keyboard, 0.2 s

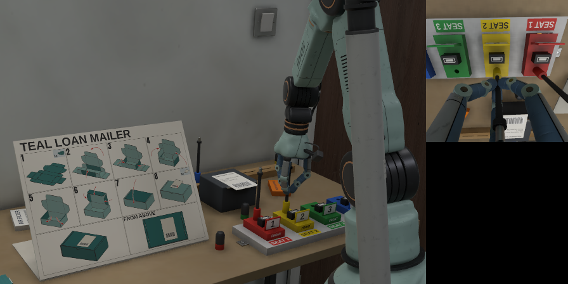R 224 594 1535, -3 100 1, -100 -3 -6, 3, tips 0 -9 146, 9 5 147, -9 5 147. Base. Camera 702, 2 30 95, 100 -5 0

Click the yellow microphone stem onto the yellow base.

> f10 z2 thumb 0 -6 2 index 8 4 3 middle -8 4 3
